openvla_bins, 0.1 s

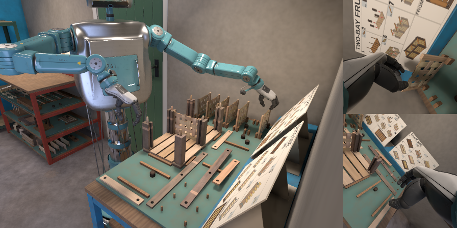R -161 20 835, -2 90 43, 92 19 -35, 50, tips 15 14 125, 21 79 126, 4 79 126. L 531 -45 1229, 28 61 74, -80 -28 54, 26, tips 15 -26 124, 24 -67 125, 7 -67 125. Base. Camera 655, 2 -90 -43

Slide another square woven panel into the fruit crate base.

128 128 128 128 128 128 132 128 128 128 128 128 128 128 128 128 129 133 130 128 128 128 69 128 128 128 128 128 128 128 128 128 128 128 128
